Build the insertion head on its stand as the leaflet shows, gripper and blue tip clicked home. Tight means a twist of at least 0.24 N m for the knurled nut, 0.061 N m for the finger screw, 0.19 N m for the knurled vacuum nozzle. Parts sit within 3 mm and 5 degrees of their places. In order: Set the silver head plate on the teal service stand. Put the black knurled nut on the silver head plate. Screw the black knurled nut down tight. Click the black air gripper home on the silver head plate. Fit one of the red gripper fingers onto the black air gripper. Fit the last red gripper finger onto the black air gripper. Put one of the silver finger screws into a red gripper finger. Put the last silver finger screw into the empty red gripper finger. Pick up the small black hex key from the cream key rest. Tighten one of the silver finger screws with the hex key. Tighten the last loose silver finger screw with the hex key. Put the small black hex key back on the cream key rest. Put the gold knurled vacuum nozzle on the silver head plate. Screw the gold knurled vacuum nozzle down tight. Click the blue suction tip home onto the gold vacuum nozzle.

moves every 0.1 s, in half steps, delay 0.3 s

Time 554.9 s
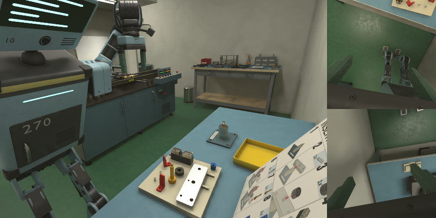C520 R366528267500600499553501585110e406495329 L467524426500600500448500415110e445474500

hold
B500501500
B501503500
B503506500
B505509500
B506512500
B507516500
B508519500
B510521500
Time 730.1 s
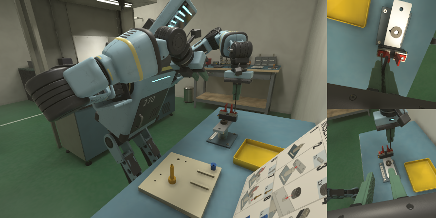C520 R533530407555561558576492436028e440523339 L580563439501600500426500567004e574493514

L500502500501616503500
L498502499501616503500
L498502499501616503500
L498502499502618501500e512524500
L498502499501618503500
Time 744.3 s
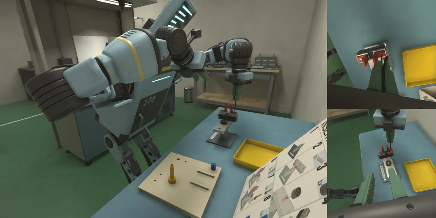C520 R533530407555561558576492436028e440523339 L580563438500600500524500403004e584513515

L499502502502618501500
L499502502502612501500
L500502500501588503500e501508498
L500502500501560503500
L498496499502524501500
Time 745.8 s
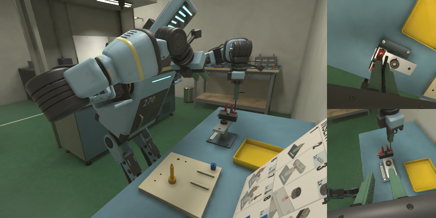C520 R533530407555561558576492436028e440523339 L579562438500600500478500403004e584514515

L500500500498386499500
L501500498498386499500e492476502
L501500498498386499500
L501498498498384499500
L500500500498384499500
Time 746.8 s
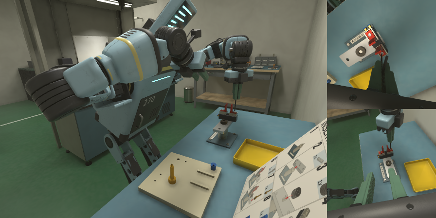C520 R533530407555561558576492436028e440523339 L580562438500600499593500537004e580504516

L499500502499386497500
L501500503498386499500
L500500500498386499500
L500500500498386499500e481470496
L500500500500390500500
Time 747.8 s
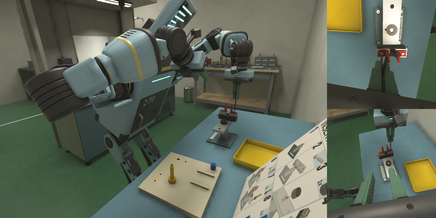C520 R533530407555561558576492436028e440523339 L580562439500600500426500567004e574493514

L502510501
L500508500
hold
hold
L500502500500528500506
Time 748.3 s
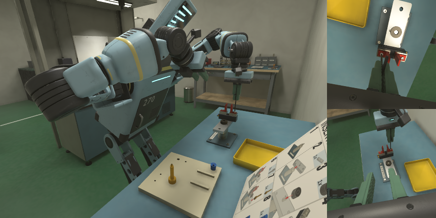C520 R533530407555561558576492436028e440523339 L580564439500600500420500560004e574493514

L500502500500562500500
L500502500502588501500
L501502498502606501500
L499502497502616501500
L499502497501618503500
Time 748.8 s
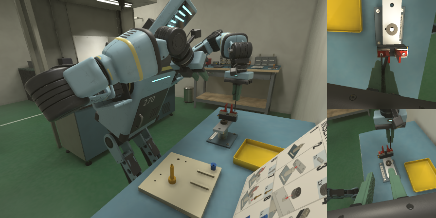C520 R533530407555561558576492436028e440523339 L580563439501600500450500587004e576496515

L498502499501616503500
L498502499501616503500e511522502
L498502499502618501500
L498502499501616503500
L498502499501616503500
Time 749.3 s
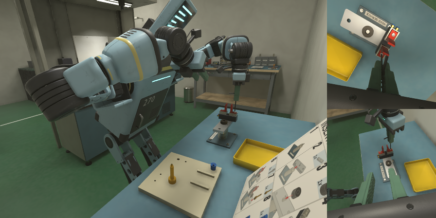C520 R533530407555561558576492436028e440523339 L580563438500600500554500584004e580503515

L498502499501616503500e506516501
L498502499501616503500
L498502499501616503500
L498502499501616503500
L498502499501616503500e504514500
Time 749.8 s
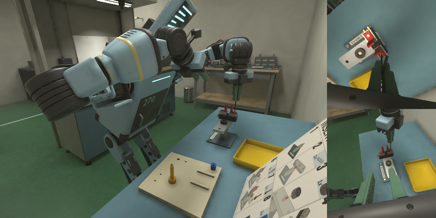C520 R533530407555561558576492436028e440523339 L580563438500600500600500491004e582509515

L497502501501616503500
L497502501502616501500
L497502501502616501500
L498502499501616503500
L500502500501616503500e504514498
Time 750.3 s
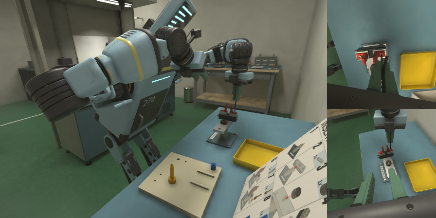C520 R533530407555561558576492436028e440523339 L580563438500600500538500407004e584513515

L499502502501612503500
L500502500502592501500
L500502500502572501500
L500502500502564501500e501504498
L500502500502562501500
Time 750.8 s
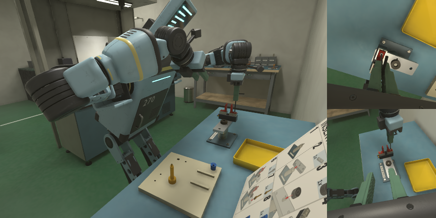C520 R533530407555561558576492436028e440523339 L580564439500600500440500420004e585517515

L500502500502560501500
L500502500502556501500
L500502500500536500500
L500502500500514500506
hold
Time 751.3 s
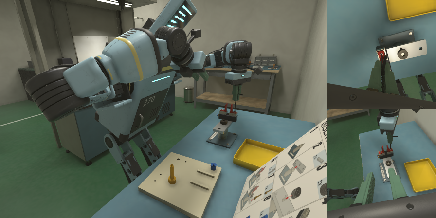C520 R533530407555561558576492436028e440523339 L580563439500600500406500465004e585519515

hold
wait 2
L498502499501522498500
L500502500503540499500
L500502500502530501500
L498502499500510500506
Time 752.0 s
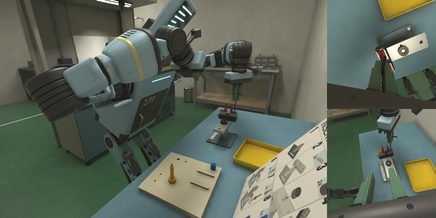C520 R533530407555561558576492436028e440523339 L580563439500600500404500472004e585520515

L498502499501502498500
hold
hold
hold
L498502499500478500504e499494502
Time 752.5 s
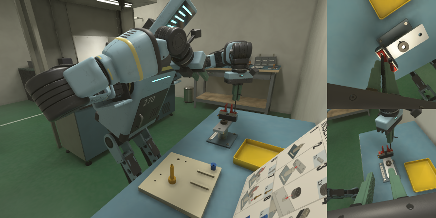C520 R533530407555561558576492436028e440523339 L580563439500600500401500489005e585520514

L498502499501454498500
L500502500501444498500
L498502499498448499504
L500498500500468500500
L500494500500488500500
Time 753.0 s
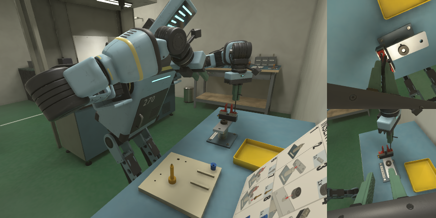C520 R533530407555561558576492436028e440523339 L580564439500600501407500463004e585519514

L500492500
hold
hold
L500500500
L500496500500498500490
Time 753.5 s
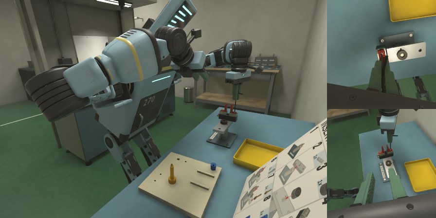C520 R533530407555561558576492436028e440523339 L580563439500600500414500450004e585518514

L497472498499492502500
L492448498496482502500e492470498
L483442494492452505500e491464504
L472446488489420510500e491468506
L469460486488406516500e495478509
L469472486489402519500e497484512
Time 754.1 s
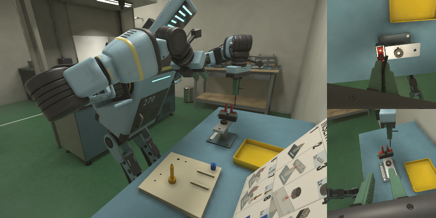C520 R533530407555561558576492436028e440523339 L578553438498600497425497434004e584513515

L469482486491402523500e498488515
L467486485493402526500e498488515
L467488485497402528500e498490515
L469486486499402529500e498488515
L469490486499404532500e498488520
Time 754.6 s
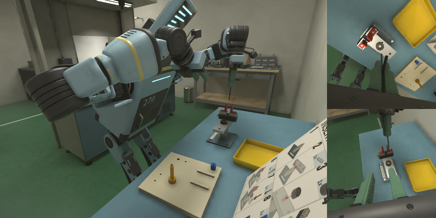C520 R533530407554561558576492436028e440523339 L569546434487598483508484402004e582508518

L470486484500406535500e497486521
L469490486504406540500e496488514
L467488485506408541500e495486516
L467488485506410544500e495486516
L469486486509410547500e494484517
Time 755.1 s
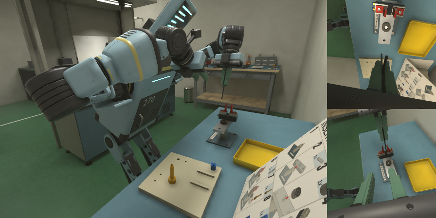C520 R533530407555561558576492436028e440523339 L560542430478592469585503447004e582505522

L469488486511412551500e492482516
R502502504 L469488486513414552500
R515506521 L469486486515416553500
R527512540500500500497 L471488487515424553500
R535520547 L484494492510454534500
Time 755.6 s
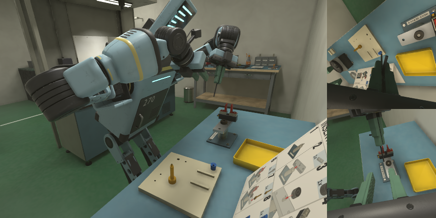C520 R533530408555561558576492436028e440523339 L551539426469584455584546528004e580500526

R536526545 L497498498503484511500
R533530539e541494506
R530532532500500500500e540496508 L500500500500500500500
R527530528e535498507
R525528524
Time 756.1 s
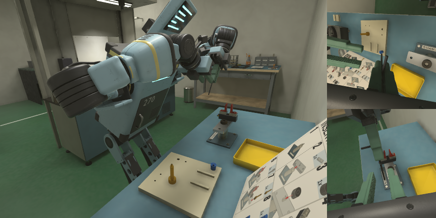C520 R542536419554561558576493436025e453521341 L547537424466579449555561558004e578498528

R514518515
R504506505
hold
hold
R500500500500500500475
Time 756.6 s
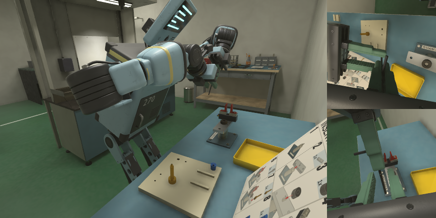C520 R546542424554561558576493436025e459521342 L547537424465579449555561558004e578497528

hold
hold
hold
hold
hold
hold
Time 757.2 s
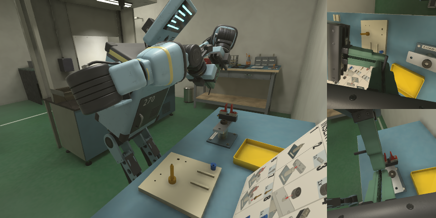C520 R546542424554561558577492436003e459522342 L547537424465579449555561558004e578497528

hold
L500500500500500500525
hold
hold
hold
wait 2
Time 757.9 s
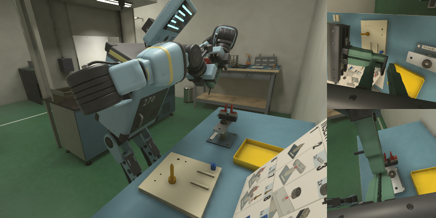C520 R546542424554561558576493436003e459522342 L547537424465579449555561558029e578497528

L510474515
L522450534
L532436552501500498500
L538436565505500496500
L542458581511500493500
R494502494501502503500 L545486592519500488500e497510552
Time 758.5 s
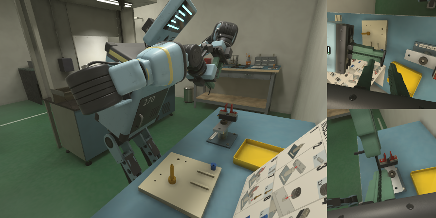C520 R546542424554561558576493436003e459522342 L552528431466579450555560558029e578496534

R471512466506512518500 L545508600523500486500e502522548
R445522436512524531500 L546520602525500485500e502526548
R430526423516532535500 L544524601526500483500
R426528421515534537500 L544526601526500483500
R428528422514534539500 L545524604526500483500
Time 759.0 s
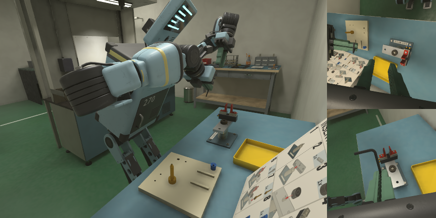C520 R540544417552565556570504429003e451523340 L564525456475590463560544567029e577500549

R430528423514534539500e414514504 L545524604526500483500
R428528422513536536500e410512509 L546524602526500483500
R426528421512536535500 L546522602526500483500
R428528422510538534500 L541520595526500483500
R429530420510538534500 L534518579523502486500e485514536
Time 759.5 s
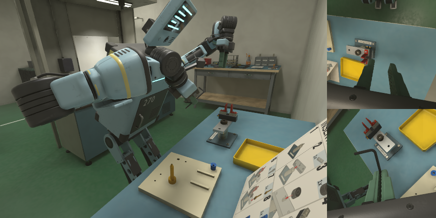C520 R521552395546574549536535413003e425528340 L576531484490598485565518574029e574505563

R429528420510540534500 L521512546
R428528419508540533500
R429528420506540532500 L502500501503500499500
R429528420507542530500
R428528419506544529500
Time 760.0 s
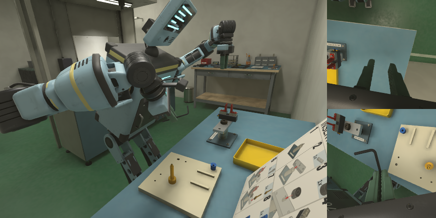C520 R501559374538583541491548413003e405534345 L584535500500600499567501575029e571508571

R428528419504544528500
R429526420504544528500
R429526420502544527500e471514520 Le501500498
R429528420502546527500e475514518
R429528417502546524500e478510517
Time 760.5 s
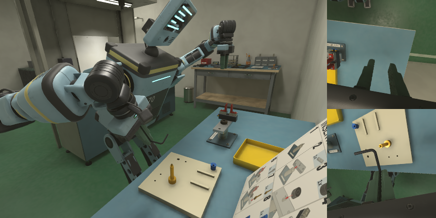C520 R481567352530590532445544429003e392537352 L584534500500600500566500575029e571508571

R428526419500546523500
R428526419500548523500
R429526420498548522500 L500500500
R429526420497548521500
R429526417497548521500e493502503
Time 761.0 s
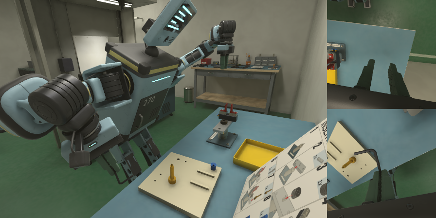C520 R462574330522595523412529462003e386539357 L584534500500600500566500575029e571508571

R429526417495548520500e500504500
R430526418494548517500e501500498
R429526420494550517500e505498496
R429526420492550516500e509496494
R429528420491548515500e511496490
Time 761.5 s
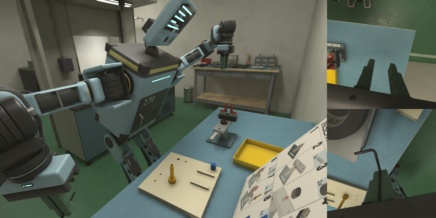C520 R442581308512598513401511506003e385539358 L584535500500600500566500575029e571508571

R434530423490546513500e514498488
R442538430491542511500
R457550448492532509500
R471560466494520506500
R488560481496510502500
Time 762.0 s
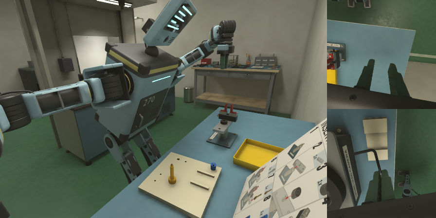C520 R424589288503600503412501548003e388539355 L584535500500600500566500575029e571508571

R495552492
R499530497497500501500
R500510500
hold
hold
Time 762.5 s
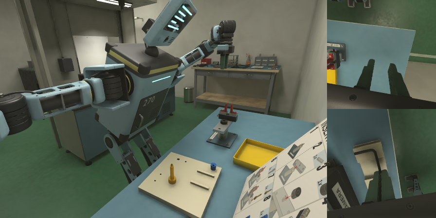C520 R420603283500600500417500556003e390539354 L584535500500600500566500575029e571508571

R498506499501500503500
R498512499500500504500
R501514498
R501512498
R500508500
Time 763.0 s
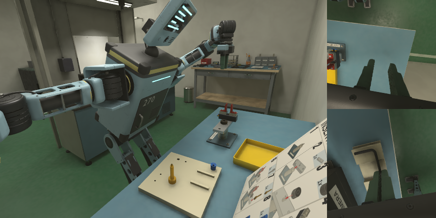C520 R419605283499600500417499556003e390539354 L584535500500600500566500575029e571508571

R500508500
hold
hold
hold
R500500500500498500519
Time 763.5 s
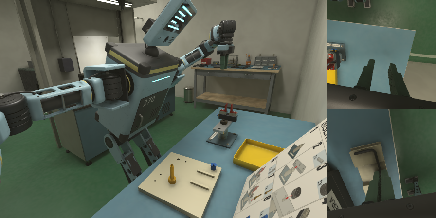C520 R419607283498600500417499556003e391539353 L584535500500600500566500575029e571508571

hold
R500500500500500500500
hold
hold
hold
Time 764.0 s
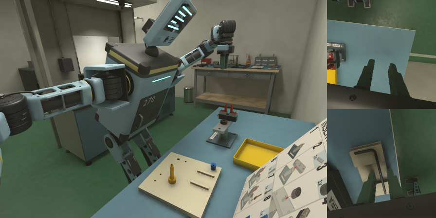C520 R419607283498600500417499555022e391539353 L584535500500600500566500575029e571508571

R501468503
R508438507
R528430526
R549436546500500500504e480502514
R566458561500498500500e483508513
R576480572502498501505e488508509
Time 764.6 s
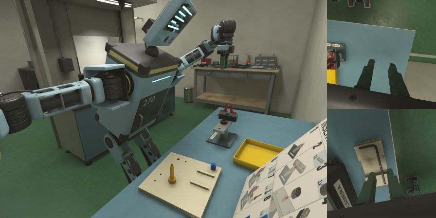C520 R422597285499600499417499555022e389538355 L584535500500600500566500575029e571508571

R580490576503498499500
R581492575
R580494576
R583492576503498499504
R581492575
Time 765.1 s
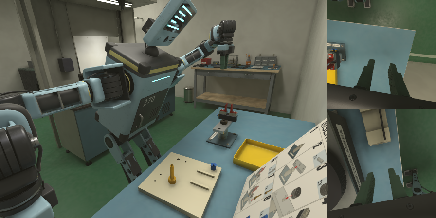C520 R442590304499600499416499554029e386539357 L584535500500600500566500575029e571508571

R581492575
R581492575501498498500
R581492575501498498504
R581492575
R580492576
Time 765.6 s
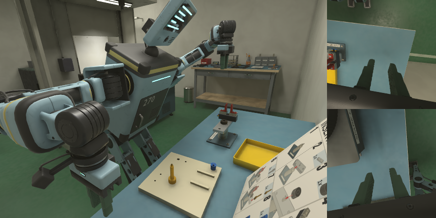C520 R464587325499600500415500553033e392537352 L584535500500600500566500575029e571508571

R581492575500498500500
R581490575500498500505e575490466
R579492574501498498500e579486470
R577498570501498498500e578486475
R561522558
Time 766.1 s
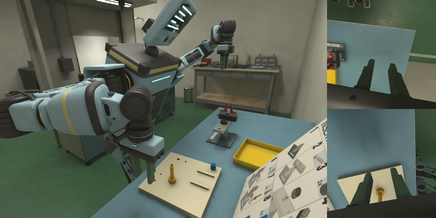C520 R486585346499600499415500552042e410536343 L584534500500600500566500575029e571508571

R544542543
R525554524
R511554509
R502534501
R500510500
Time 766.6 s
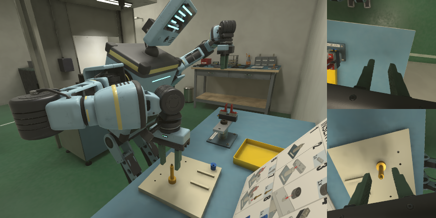C520 R501592360500600500414500552042e427535339 L584535500500600500566500575029e571508571

hold
hold
R500512500500498500500
R500524500
R500528500
R501524498
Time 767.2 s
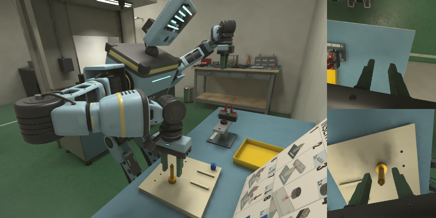C520 R502596360500600500414500551042e427537339 L584535500500600500566500575029e571508571

R500522500
R498520499
R500512500
R500504500
hold
